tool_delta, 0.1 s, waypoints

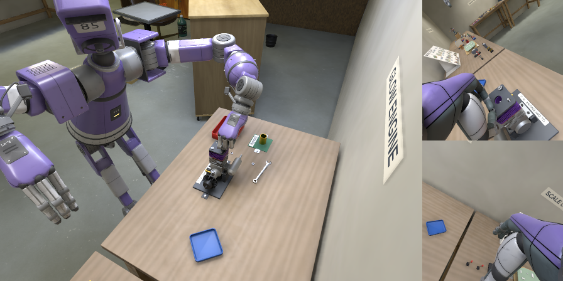R -311 411 299, 0 100 0, 79 0 -61, 96, tips 15 -12 123, 21 106 124, 4 106 125, -13 107 122. L 52 638 662, 0 100 2, 56 -1 83, 0, tips 17 -36 105, 19 -56 108, 6 -44 68, -10 -40 60. Base. Camera 796, 0 68 74, 100 1 0

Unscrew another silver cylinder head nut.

R500500501500500500500 L501502500501500420500t501494497i501508496m500500496r500499498 B500500501
